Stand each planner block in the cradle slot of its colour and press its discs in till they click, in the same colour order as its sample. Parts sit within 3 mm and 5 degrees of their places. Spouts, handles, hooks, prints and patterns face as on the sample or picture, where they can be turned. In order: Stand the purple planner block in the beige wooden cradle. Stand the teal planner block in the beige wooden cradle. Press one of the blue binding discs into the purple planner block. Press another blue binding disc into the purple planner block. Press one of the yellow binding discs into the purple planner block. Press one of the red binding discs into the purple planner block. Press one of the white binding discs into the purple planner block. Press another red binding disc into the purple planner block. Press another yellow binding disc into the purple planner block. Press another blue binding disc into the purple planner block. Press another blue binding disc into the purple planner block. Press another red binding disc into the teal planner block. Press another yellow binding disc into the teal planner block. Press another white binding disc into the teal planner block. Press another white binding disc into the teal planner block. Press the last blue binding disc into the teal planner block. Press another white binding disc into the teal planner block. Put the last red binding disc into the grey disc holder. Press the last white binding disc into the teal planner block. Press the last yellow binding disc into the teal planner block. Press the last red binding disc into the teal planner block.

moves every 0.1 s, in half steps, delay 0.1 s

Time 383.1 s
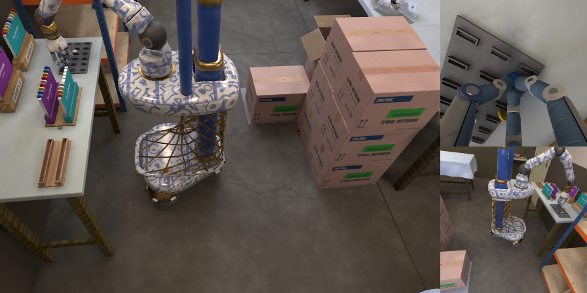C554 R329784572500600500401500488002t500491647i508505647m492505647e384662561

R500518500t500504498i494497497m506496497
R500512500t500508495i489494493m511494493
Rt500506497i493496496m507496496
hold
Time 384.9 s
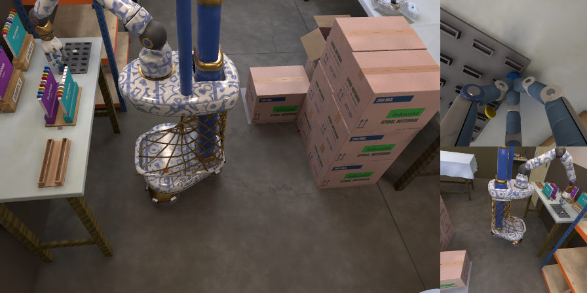C554 R323783570500600500401500487000t500492645i506503645m494503646e382665559

R500492500t500496501m496503501
hold
hold
R500494500t500498500i502501500m497501500
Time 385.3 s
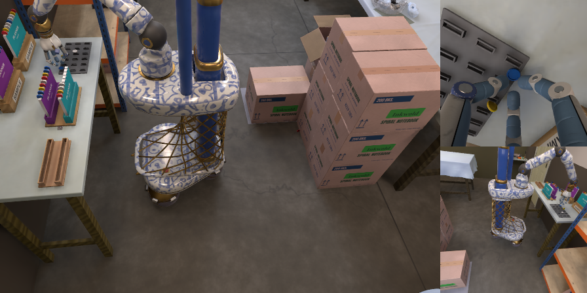C554 R323780570500600500401500488015t500484647i513508646m487508646e383663560

R497488501
R496484500t500498500i502501500
R496486500
R497490501
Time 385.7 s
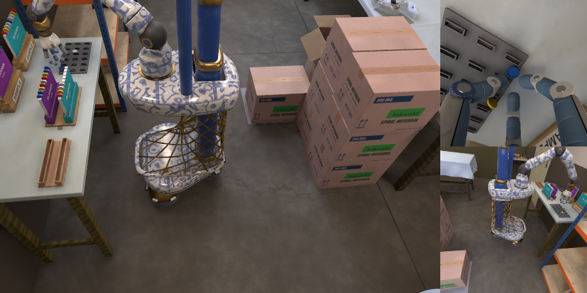C554 R323778570500600500401500487019t500483647i515509646m485509646e384662560

R500496500
hold
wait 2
Rt500491503i508505503m492505503
Rt500470506i526515506m474515506
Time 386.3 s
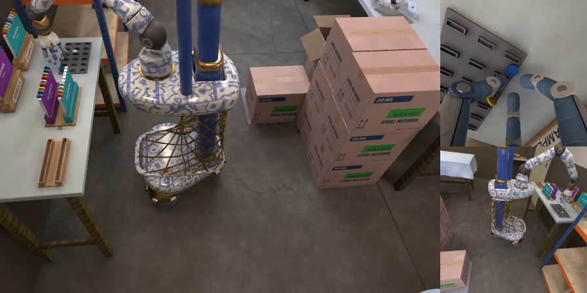C554 R323777570500600500401500487020t500482647i515509646m484509646e384662560

Rt500451503i544525503m457525503
Rt500451498i546527497m454527497
Rt500464494i533519494m467519494
Rm483510495
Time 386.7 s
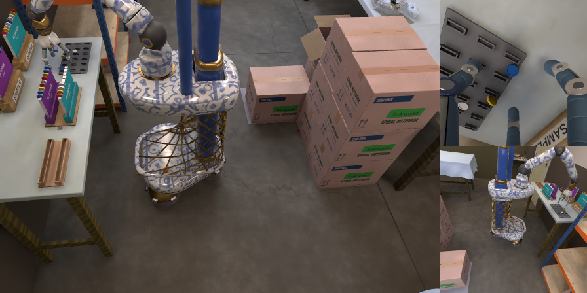C554 R323777570500600500401500487110t500436651i554531652m446531652e384662560

hold
hold
Rt500501500i500500499m500500499
Rt500514500i495497500m505497500
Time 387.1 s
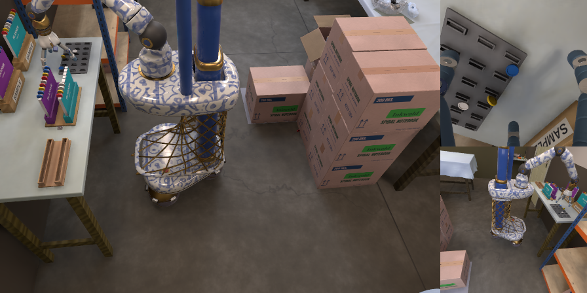C554 R323777570500600500401500487142t500418647i570541647m429541647e384662560

Rt500513500i490494500m510494500
Rt500510499i490494500m510494500
Rt500506500i490494500m510495500
Rt500505500i490494500m509495500
